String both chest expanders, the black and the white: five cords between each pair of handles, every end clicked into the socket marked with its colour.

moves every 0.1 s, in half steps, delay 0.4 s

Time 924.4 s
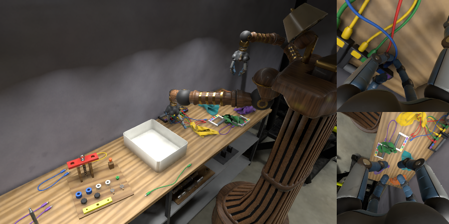C532 R644664673500600500459500591044t500468678i531500679m500531678r468500679e742610705 L523781662502600502571500430163t500648655i510500678m500466632r486500680e534666566

Li489499493
Li486499491
Li484499490
hold
Li484499489
hold
L500500502i484498489
L499502506500502500500
L495502507
L493502507500502500500
Li485495491
Li486493491
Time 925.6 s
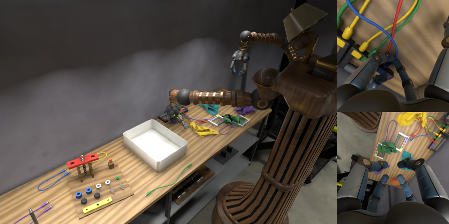C532 R644664673500600500459500591044t500468678i531500679m500531678r468500679e742610705 L523781662502600502571500430163t500648655i508501677m500466632r486501680e534666566

Li487490492
Li487488492
Li486492490r514496493
Li484498489r517496490
hold
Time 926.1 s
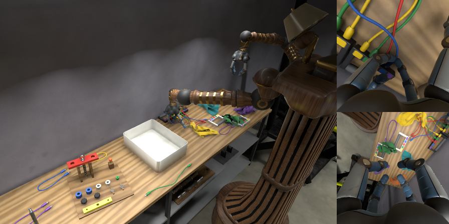C532 R644664673500600500459500591044t500468678i531500679m500531678r468500679e742610705 L523781663502600501570499429163t500648655i506502676m500466632r485504681e535667568

Lr517496491
hold
Lr516495491
hold
L496502501502500500500
Li485497490
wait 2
L494504501
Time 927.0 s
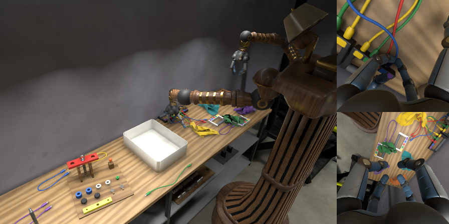C532 R644664673500600500459500591044t500468678i531500679m500531678r468500679e742610705 L522781663502600501570499429163t500648655i504501675m500466632r485505681e535667568

L492504503
L493504507i486496490r515494492
L493504509
L491506507i486494491
L489506506i487493491
L491506505i485494489r517492491
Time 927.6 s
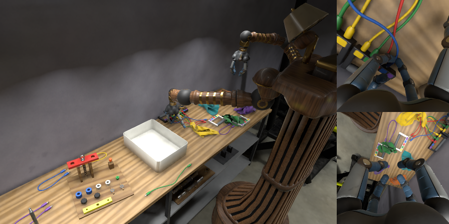C532 R644664673500600500459500591044t500468678i531500679m500531678r468500679e742610705 L522781663503600501570499428163t500648655i504502675m500466632r484507680e535667568

hold
L493504505
hold
hold
L491506505
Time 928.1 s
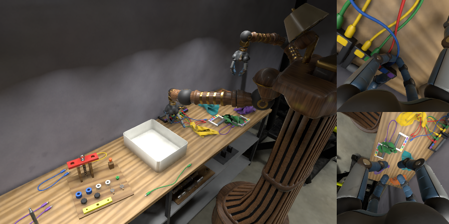C532 R644664673500600500459500591044t500468678i531500679m500531678r468500679e742610706 L522781664503600501570499429163t500648655i504505674m500466632r484510680e536668570

L489506508
L491506509
L492506511
L489508510
L487508508
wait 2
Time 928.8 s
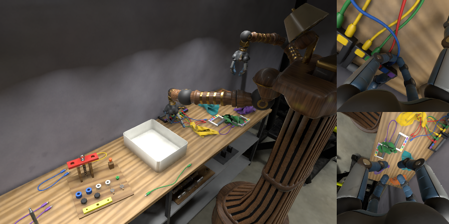C532 R644664673500600500459500591044t500468678i531500679m500531678r468500679e742610706 L521781665503600501570499429163t500648655i504507674m500466632r484512680e537668571

L491506507
hold
hold
L489508506
L485510508
L485508510i485489490
